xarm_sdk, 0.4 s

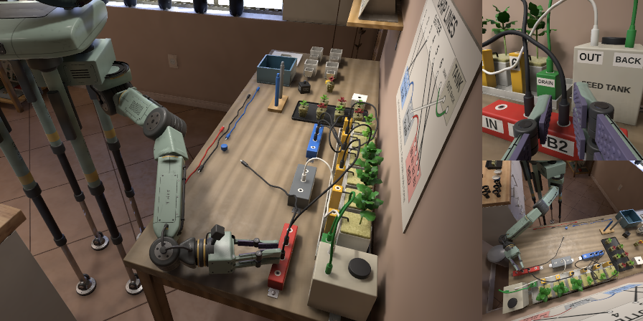R 704 -630 63, 100 -1 -3, -1 -100 2, 21. Base. Camera 610 -1104 724, 4 78 -63, 100 -6 -1
arm.set_servo_cartesian([704.0, -630.5, 62.9, 153.6, -88.0, 25.9])
arm.set_gripper_position(147)
base.move(0.0, 0.0, 0.0)

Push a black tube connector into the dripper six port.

arm.set_servo_cartesian([662.9, -587.7, 80.0, 178.1, -63.4, 2.1])
base.move(0.0, 0.2, 0.0)
